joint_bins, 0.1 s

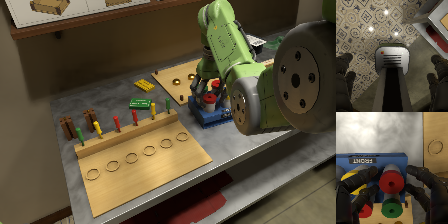R joints 60 16 16 73 132 132 29, 315 -606 98, 0 0 -100, 74 67 0, 45, tips 18 -31 147, 18 31 147, -18 31 147, -18 -30 147. L joints -31 -34 88 59 119 149 -120, 389 14 218, 0 0 -100, 0 -100 0, 126, tips 18 74 147, 18 -74 147, -18 -74 147, -18 74 147. Torso joints 808. Base. Camera 178 0 554, 34 -70 -63, -92 -39 -6

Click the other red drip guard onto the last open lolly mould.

127 126 135 130 119 141 120 92 128 128 128 128 128 128 128 128 128 128 128 128 128 128 128 128 128 128 128 255 128 128 128 128 128 128 128 128 128 128 128 128 128 128 128 128
